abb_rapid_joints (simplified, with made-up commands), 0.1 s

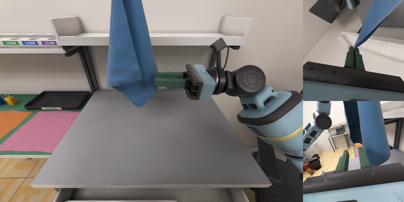R joints 93 32 -38 104 117 -48 -39, 542 -22 396, 7 100 1, 100 -7 0, 26. L joints 149 12 -37 57 86 -99 -155, 586 57 648, 39 -68 -62, 59 70 -39, 2. Torso joints 267. Base. Head 0 36. Camera 243 0 542, 81 0 -59, 0 -100 0
T_ROB_R: MoveAbsJ [93.2,32.0,-38.1,103.7,116.9,-47.9,-39.0], v10, fine, tool0;
T_ROB_R: g_MoveTo 25.7;
T_ROB_L: MoveAbsJ [148.8,11.5,-36.7,57.0,85.7,-98.9,-154.7], v10, fine, tool0;
T_ROB_L: g_MoveTo 1.9;
Set_torso [266.8];
Set_base [0.0,0.0,0.0];
Set_head [-0.1,35.9];

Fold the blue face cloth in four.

T_ROB_R: MoveAbsJ [93.6,30.5,-38.0,101.8,117.9,-49.4,-40.5], v80, fine, tool0;
T_ROB_L: g_MoveTo 0.0;
Set_head [-0.1,36.1];
